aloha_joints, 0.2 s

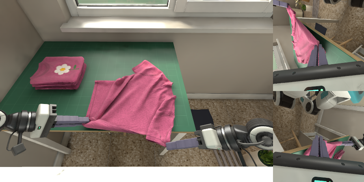R joints 20 80 -62 136 -91 33 -151, 243 -124 800, 3 72 -69, -10 69 72, 3. L joints -14 82 -23 121 115 -29 24, 341 212 794, 26 -72 -65, -32 57 -76, 4. Torso joints 335. Base. Head 0 55. Camera 142 0 1293, 57 0 -82, 0 -100 0
[-0.251, 1.425, -0.401, 2.110, 2.012, -0.513, 0.419, 0.03, 0.347, 1.391, -1.087, 2.365, -1.584, 0.579, -2.634, 0.02, 0.335, 0.000, 0.000, 0.000, -0.001, 0.959]

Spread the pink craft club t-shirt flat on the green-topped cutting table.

[-0.256, 1.412, -0.390, 2.090, 2.044, -0.543, 0.373, 0.00, 0.330, 1.381, -1.101, 2.368, -1.630, 0.565, -2.611, 0.00, 0.335, 0.000, 0.000, 0.000, -0.001, 0.959]
